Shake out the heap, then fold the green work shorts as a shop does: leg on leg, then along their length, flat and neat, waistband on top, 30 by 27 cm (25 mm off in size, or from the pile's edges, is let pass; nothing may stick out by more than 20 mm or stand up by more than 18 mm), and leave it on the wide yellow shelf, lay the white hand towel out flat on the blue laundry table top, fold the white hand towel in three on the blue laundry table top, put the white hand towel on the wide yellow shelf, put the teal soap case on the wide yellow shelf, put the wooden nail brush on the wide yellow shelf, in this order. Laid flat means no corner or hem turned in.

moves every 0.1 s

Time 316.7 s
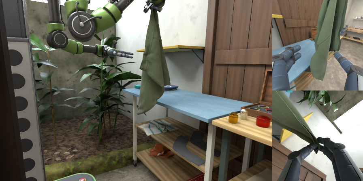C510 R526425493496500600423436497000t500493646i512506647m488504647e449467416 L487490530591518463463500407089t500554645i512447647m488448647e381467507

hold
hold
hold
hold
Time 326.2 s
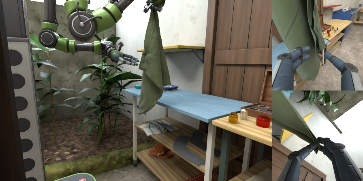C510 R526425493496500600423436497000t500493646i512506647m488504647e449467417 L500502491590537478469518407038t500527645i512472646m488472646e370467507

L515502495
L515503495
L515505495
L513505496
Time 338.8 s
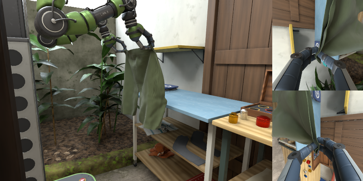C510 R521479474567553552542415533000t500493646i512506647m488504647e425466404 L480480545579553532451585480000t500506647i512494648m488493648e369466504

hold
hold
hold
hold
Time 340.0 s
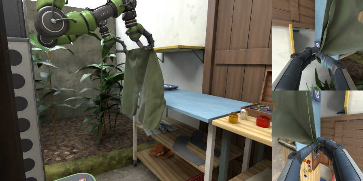C510 R521479474567553552542415533000t500493646i512506647m488504647e425466404 L480480545579553532451585480000t500506647i512494648m488493648e369466504

hold
hold
hold
hold
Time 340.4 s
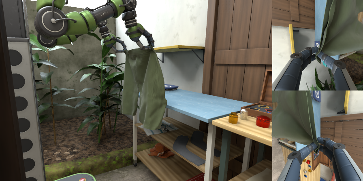C510 R521479474567553552542415533000t500493646i512506647m488504647e425466404 L480480545579553532451585480000t500506647i512494648m488493648e369466504

hold
hold
hold
hold
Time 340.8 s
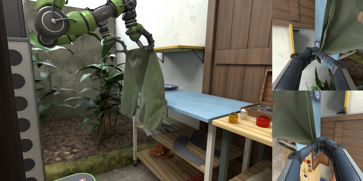C510 R521479474567553552542415533000t500493646i512506647m488504647e425466404 L480480545579553532451585480000t500506647i512494648m488493648e369466504

hold
hold
hold
hold
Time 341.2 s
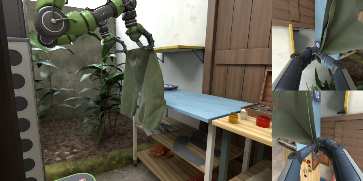C510 R521479474567553552542415533000t500493646i512506647m488504647e425466404 L480480545579553532451585480000t500506647i512494648m488493648e369466504

hold
hold
hold
hold
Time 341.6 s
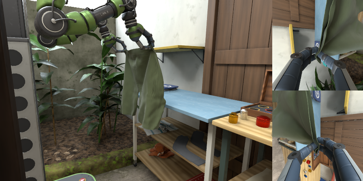C510 R521479474567553552542415533000t500493646i512506647m488504647e425466404 L480480545579553532451585480000t500506647i512494648m488493648e369466504

hold
hold
hold
R502500498 L500498502
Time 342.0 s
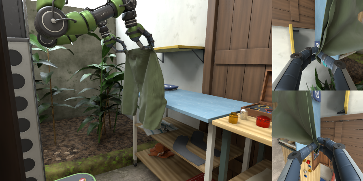C510 R521479474567553552542415533000t500493646i512506647m488504647e425466404 L480480545579553532451585480000t500506647i512494648m488493648e369466504

R506500497 L501498505
R508500497 L501498508
R509500497 L501498508
L500498506
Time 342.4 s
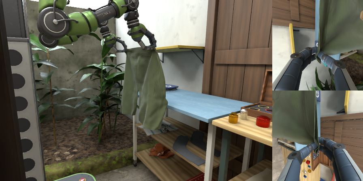C510 R523479473567553552542415533000t500493646i512506647m488504647e427466406 L481479547579553531451585480000t500506647i512494648m488493648e371466504

L499499503501500500500
hold
R500499497500501500500
hold
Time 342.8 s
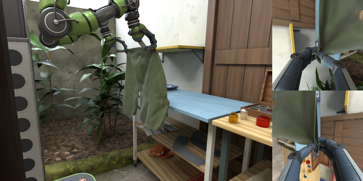C510 R524480473567553552542415533000t500493646i512506647m488504647e427466406 L481479548579553531451585480000t500506647i512494648m488493648e371467504

hold
hold
hold
hold
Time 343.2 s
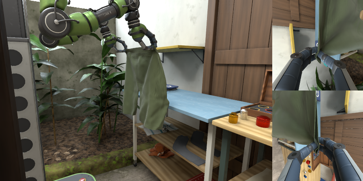C510 R524480473567553552542415533000t500493646i512506647m488504647e427466406 L481479548579553531451585480000t500506647i512494648m488493648e371467504

hold
hold
hold
hold
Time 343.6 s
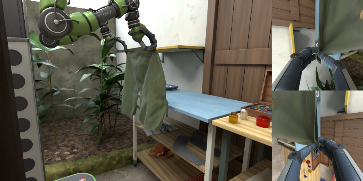C510 R524480473567553552542415533000t500493646i512506647m488504647e427466406 L481479548579553531451585480000t500506647i512494648m488493648e371467504

hold
hold
hold
hold
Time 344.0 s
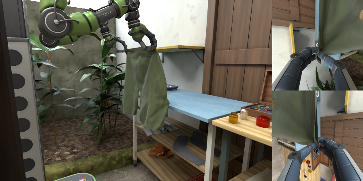C510 R524480473567553552542415533000t500493646i512506647m488504647e427466406 L481479548579553531451585480000t500506647i512494648m488493648e371467504

hold
hold
hold
hold
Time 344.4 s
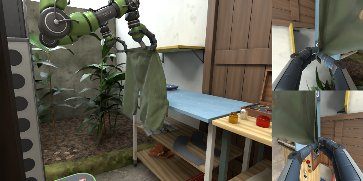C510 R524480473567553552542415533000t500493646i512506647m488504647e427466406 L481479548579553531451585480000t500506647i512494648m488493648e371467504

hold
hold
hold
hold
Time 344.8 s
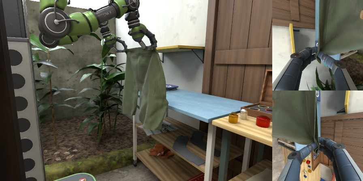C510 R524480473567553552542415533000t500493646i512506647m488504647e427466406 L481479548579553531451585480000t500506647i512494648m488493648e371467504

hold
hold
hold
hold
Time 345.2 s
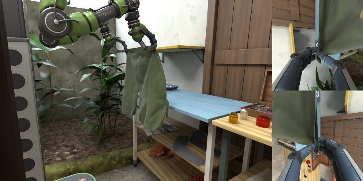C510 R524480473567553552542415533000t500493646i512506647m488504647e427466406 L481479548579553531451585480000t500506647i512494648m488493648e371467504

hold
hold
hold
hold
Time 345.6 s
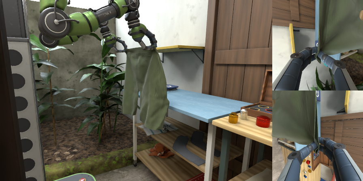C510 R524480473567553552542415533000t500493646i512506647m488504647e427466406 L481479548579553531451585480000t500506647i512494648m488493648e371467504

hold
hold
hold
hold
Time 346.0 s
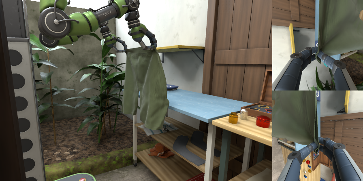C510 R524480473567553552542415533000t500493646i512506647m488504647e427466406 L481479548579553531451585480000t500506647i512494648m488493648e371467504

hold
hold
hold
hold
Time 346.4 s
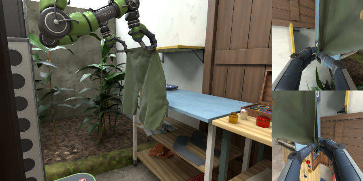C510 R524480473567553552542415533000t500493646i512506647m488504647e427466406 L481479548579553531451585480000t500506647i512494648m488493648e371467504

hold
hold
hold
hold
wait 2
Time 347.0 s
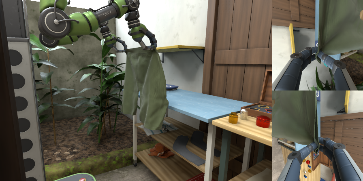C510 R524480473567553552542415533000t500493646i512506647m488504647e427466406 L481479548579553531451585480000t500506647i512494648m488493648e371467504

hold
hold
hold
R498479500 L499479499
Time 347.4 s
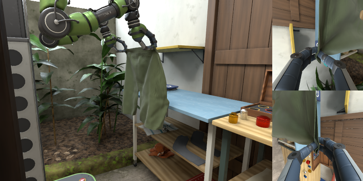C510 R524480473566553552542415533000t500493646i512506647m488504647e427466406 L481479548579553531451585480000t500506647i512494648m488493648e371467504

R498473502 L501473498
R505524506 L507524502
R510591507 L512592506
R508600504 L508600505
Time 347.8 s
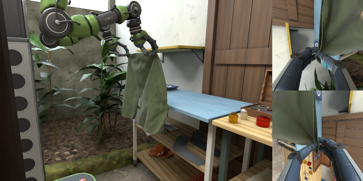C510 R527493476567554552542416533000t500493646i512506647m488504647e428467406 L485493549579553532451585480000t500506647i512494648m488493648e372467504

R501554500 L501554501
R494465496 L494464497
R488395493 L488395493
R488391492 L487391493
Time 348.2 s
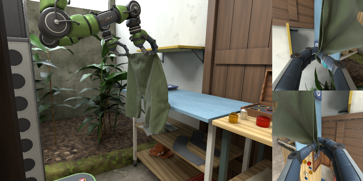C510 R525480475567553552542415533000t500493646i512506647m488504647e427466406 L483479548579552532451585480000t500506647i512494648m488493648e371467504

R491437494 L490437495
R502526501 L501525502
R511599506 L511599507
R509610505 L509611506
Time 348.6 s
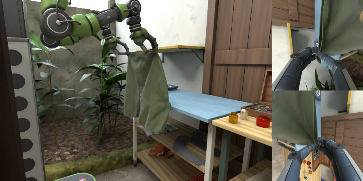C510 R527490476567554552542416533000t500493646i512506647m488504647e428467407 L485490549579553532451585480000t500506647i512494648m488493648e372467505

R502569501 L502570502
R495487497 L494487497
R488417493 L488417493
R487411492 L487411493
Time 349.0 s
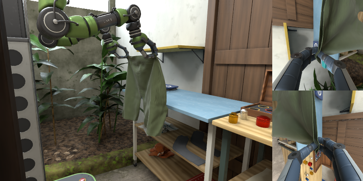C510 R525485475567553552542415533000t500493646i512506647m488504647e426466405 L483484548579553532451585480000t500506647i512494648m488493648e370466504

R490453494 L490453495
R496494497 L495494498
hold
R500502499 L499502500
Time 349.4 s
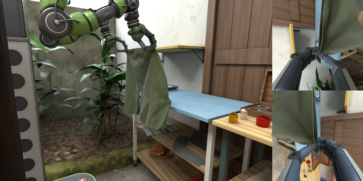C510 R524479474567554552542416533000t500493646i512506647m488504647e427467406 L482479547579553532451585480000t500506647i512494648m488493648e371467504

R499500499
hold
hold
hold
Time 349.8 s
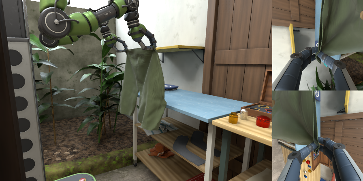C510 R524480474567553552542415533000t500493646i512506647m488504647e427466406 L481479547579553532451585480000t500506647i512494648m488493648e371467504

hold
hold
hold
hold
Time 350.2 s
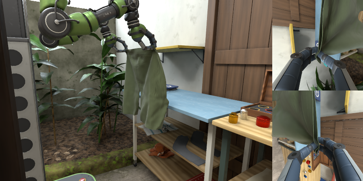C510 R524480474567553552542415533000t500493646i512506647m488504647e427466406 L482479547579553532451585480000t500506647i512494648m488493648e371467504

hold
hold
hold
hold
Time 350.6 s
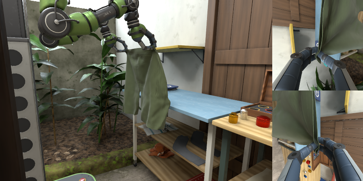C510 R524480474567553552542415533000t500493646i512506647m488504647e427466406 L481479547579553532451585480000t500506647i512494648m488493648e371467504

hold
hold
hold
hold
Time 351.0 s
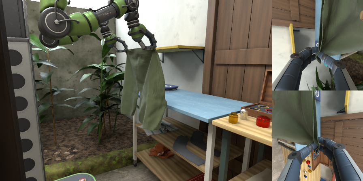C510 R524480474567553552542415533000t500493646i512506647m488504647e427466406 L482479547579553532451585480000t500506647i512494648m488493648e371467504

hold
hold
hold
hold
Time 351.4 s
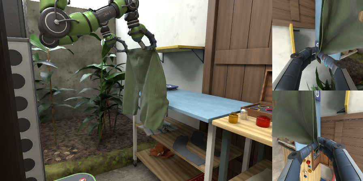C510 R524480474567553552542415533000t500493646i512506647m488504647e427466406 L481479547579553532451585480000t500506647i512494648m488493648e371467504

hold
hold
hold
hold
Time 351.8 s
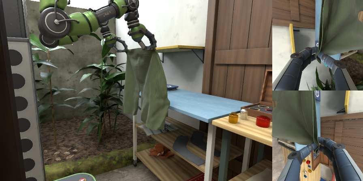C510 R524480474567553552542415533000t500493646i512506647m488504647e427466406 L482479547579553532451585480000t500506647i512494648m488493648e371467504

hold
hold
hold
hold
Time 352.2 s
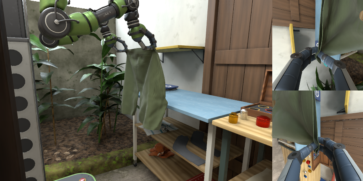C510 R524480474567553552542415533000t500493646i512506647m488504647e427466406 L481479547579553532451585480000t500506647i512494648m488493648e371467504

hold
hold
hold
hold
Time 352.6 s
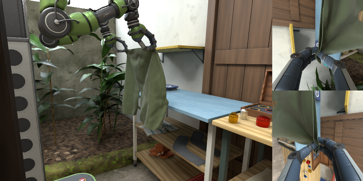C510 R524480474567553552542415533000t500493646i512506647m488504647e427466406 L482479547579553532451585480000t500506647i512494648m488493648e371467504

hold
hold
hold
hold
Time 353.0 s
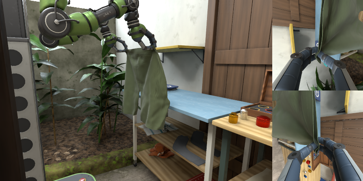C510 R524480474567553552542415533000t500493646i512506647m488504647e427466406 L482479547579553532451585480000t500506647i512494648m488493648e371467504

hold
hold
hold
hold
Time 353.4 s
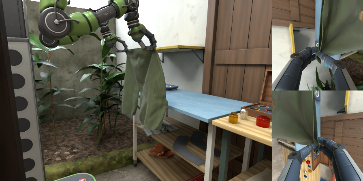C510 R524480474567553552542415533000t500493646i512506647m488504647e427466406 L482479547579553532451585480000t500506647i512494648m488493648e371467504

hold
hold
hold
hold
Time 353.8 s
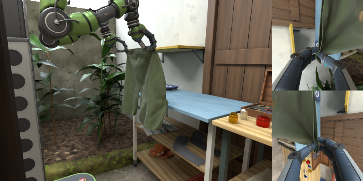C510 R524480474567553552542415533000t500493646i512506647m488504647e427466406 L482479547579553532451585480000t500506647i512494648m488493648e371467504

hold
hold
hold
hold
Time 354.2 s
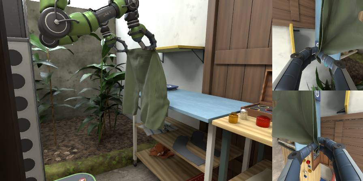C510 R524480474567553552542415533000t500493646i512506647m488504647e427466406 L482479547579553532451585480000t500506647i512494648m488493648e371467504

hold
hold
hold
hold
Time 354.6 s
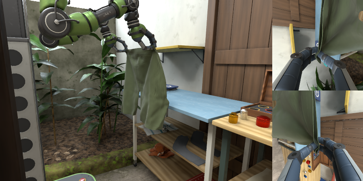C510 R524480474567553552542415533000t500493646i512506647m488504647e427466406 L482479547579553532451585480000t500506647i512494648m488493648e371467504

hold
hold
hold
hold
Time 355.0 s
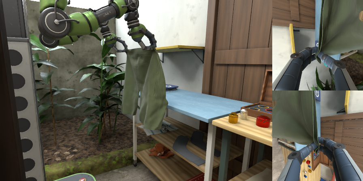C510 R524480474567553552542415533000t500493646i512506647m488504647e427466406 L482479547579553532451585480000t500506647i512494648m488493648e371467504

hold
hold
hold
hold
